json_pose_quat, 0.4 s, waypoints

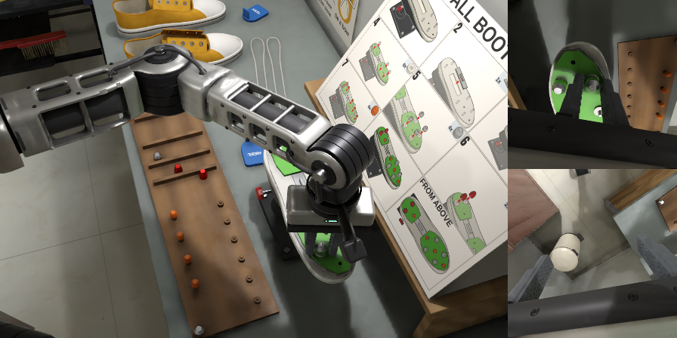R 321 -98 355, 0 0 -100, 0 100 0, 110. L 541 228 178, 0 0 -100, -100 -7 0, 23. Base. Camera 474 -176 873, -5 61 -79, 100 9 0
{"right": {"position": [0.321, -0.098, 0.355], "rotation": [0.000, 0.001, 1.000, 0.001], "gripper": 0.110}, "left": {"position": [0.541, 0.228, 0.178], "rotation": [0.001, 0.730, -0.683, -0.002], "gripper": 0.023}, "base": [0.000, 0.000, 0.000]}

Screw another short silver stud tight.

{"left": {"rotation": [0.001, 0.963, -0.269, 0.001]}}
